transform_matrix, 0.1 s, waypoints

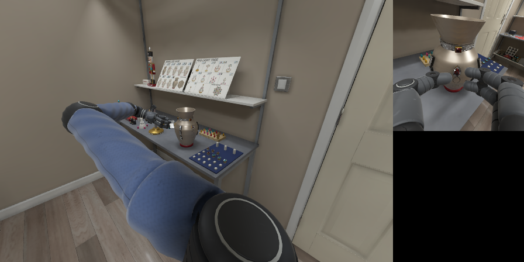R 561 -990 923, -88 -30 -37, -34 94 4, 23, tips 0 -24 158, 15 21 160, -15 22 160. Base. Head -72 22. Camera 85 -95 1284, 28 -88 -39, -95 -31 0
matrix: -0.332 -0.340 -0.880 0.561 -0.156 0.940 -0.305 -0.990 0.930 0.036 -0.365 0.923; gripper: 0.023; thumb: 0.000 -0.024 0.158; index: 0.015 0.021 0.160; middle: -0.015 0.022 0.160
base: 0.000 0.000 0.000
head: -1.259 0.390

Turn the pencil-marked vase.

matrix: -0.334 -0.335 -0.881 0.567 -0.150 0.942 -0.301 -0.988 0.930 0.032 -0.365 0.925; gripper: 0.024; index: 0.015 0.022 0.160
head: -1.243 0.394
